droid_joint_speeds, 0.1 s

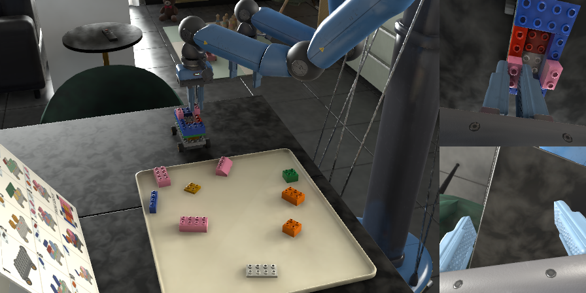R joints 29 -19 130 0 -111 -59, 283 -328 839, 1 -1 -100, -50 87 -1, 94. L joints -42 33 69 0 -102 -47, 486 -153 859, 0 0 -100, 100 2 0, 14. Torso joints 673. Base. Camera 747 1131 1542, -21 -82 -53, -97 26 -1

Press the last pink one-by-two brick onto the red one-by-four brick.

[0.00, 0.00, 0.00, 0.00, 0.00, 0.00, 0.00, 0.00, 0.00, 0.00, 0.00, 0.00, 0.00, 1.00, 0.000, 0.000, 0.000, 0.00]
